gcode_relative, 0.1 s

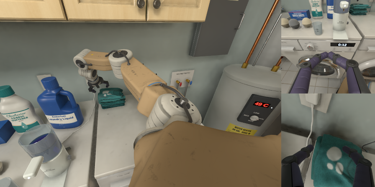R 499 -677 115, 23 -59 -78, -74 -62 25, 73, tips 0 -45 146, 0 45 147. L 338 32 61, 54 -73 -41, -81 -59 0, 0, tips 0 7 145, 0 -7 146. Base. Head -75 32. Camera 48 -88 500, 23 -82 -52, -96 -27 0

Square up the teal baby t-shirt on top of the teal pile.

T1 G91 G1 X0.0 Y0.0 Z0.0 A-0.8 B0.5 C0.4 S81.3
T1 M100 (thumb) 0.0 1.0 0.0
